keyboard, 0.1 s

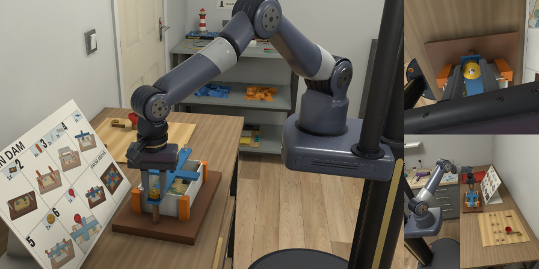R -110 537 835, -1 100 -1, -100 0 8, 27. Base. Camera 1492, 0 42 91, 100 -1 0

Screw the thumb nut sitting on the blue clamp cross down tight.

> s1 e10 x4
